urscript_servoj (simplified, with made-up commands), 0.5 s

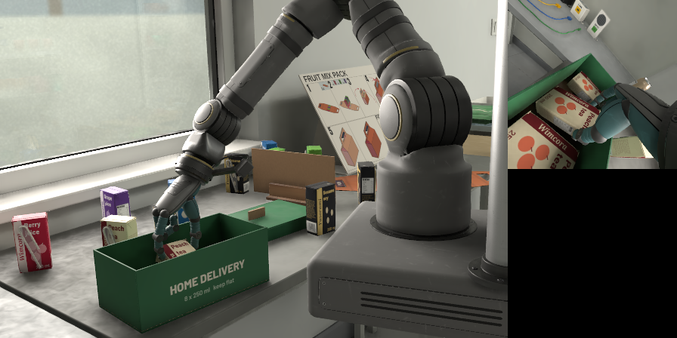R joints 52 39 52 121 16 23 -90, 433 73 71, 0 0 -100, 41 91 0, 34, tips 15 7 104, 13 69 105, 5 37 53. Torso joints 520. Base. Camera -62 855 408, 40 -89 -23, -91 -40 -4
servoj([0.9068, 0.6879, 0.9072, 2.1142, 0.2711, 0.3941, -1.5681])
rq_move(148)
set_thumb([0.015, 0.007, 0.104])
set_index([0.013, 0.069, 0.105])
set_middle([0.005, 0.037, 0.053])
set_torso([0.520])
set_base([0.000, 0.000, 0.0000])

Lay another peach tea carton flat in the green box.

servoj([1.0114, 0.7064, 0.9107, 2.1444, 0.2485, 0.4149, -1.6421])
rq_move(197)
set_thumb([0.014, 0.029, 0.102])
set_index([0.015, 0.048, 0.101])
set_base([0.000, 0.000, -0.0001])
